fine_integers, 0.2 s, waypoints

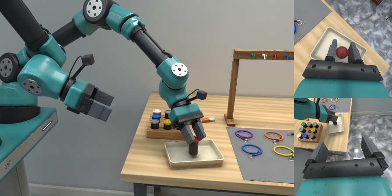R 501 -199 212, 88 12 -47, 16 -99 5, 94. L 754 -103 78, 41 -62 -66, -84 -55 -1, 32. Camera 669 -846 476, -8 94 -34, 100 9 -1
50097,-19881,21242,-26422,-2597,-16032,9400,75442,-10267,7839,22494,-12233,10143,3245

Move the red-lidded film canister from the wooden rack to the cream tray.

50105,-19881,21238,-26422,-2597,-16030,9400,75438,-10262,6438,22583,-12094,10187,2236
